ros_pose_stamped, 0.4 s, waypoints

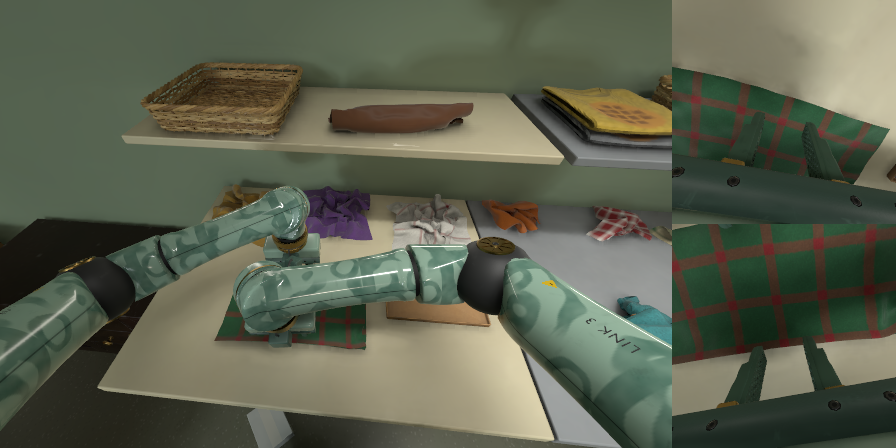R 340 118 879, 17 0 -99, 12 -99 2, 42. L 472 130 880, 1 -1 -100, 11 -99 1, 42. Base. Head 6 46. Camera 136 8 1406, 69 7 -72, 10 -100 0
right_pose: {position: {x: 0.3404, y: 0.1179, z: 0.8790}, orientation: {x: 0.995, y: 0.061, z: 0.084, w: 0.006}}
right_gripper: {position: 0.0416}
left_pose: {position: {x: 0.4718, y: 0.1297, z: 0.8805}, orientation: {x: 0.998, y: 0.055, z: 0.004, w: 0.005}}
left_gripper: {position: 0.0421}
base: {forward: 0.0000, left: 0.0000, turn_left: 0.000}
head: {pan: 0.098, tilt: 0.800}

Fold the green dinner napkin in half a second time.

right_pose: {position: {x: 0.3432, y: 0.1221, z: 0.8364}, orientation: {x: 0.996, y: 0.029, z: 0.088, w: 0.002}}
left_pose: {position: {x: 0.4776, y: 0.1310, z: 0.8345}, orientation: {x: 1.000, y: 0.024, z: 0.003, w: 0.005}}
